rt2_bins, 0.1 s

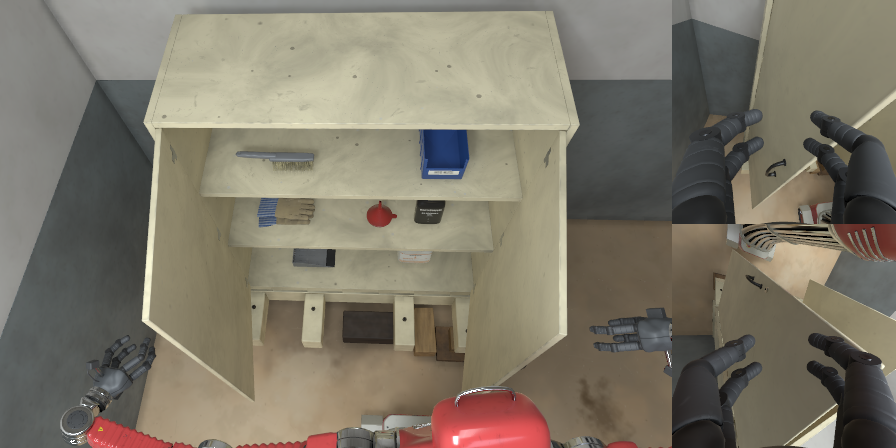R 304 -328 1518, 20 53 -82, -36 82 44, 59, tips 18 -40 147, 18 35 147, -18 35 147, -18 -35 147. L 274 836 1367, 90 -24 -37, -13 -95 29, 53, tips 18 37 147, 18 -32 147, -18 -32 147, -18 32 147. Camera -30 224 2656, 47 7 -88, 5 -100 -5

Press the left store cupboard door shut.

0 147 125 124 132 121 124 154 128 129 128 128 127 128 128 127 128 128 129 128 141 129 138 129 118 125 166 128 127 128 128 129 128 128 129 128 128 127 128
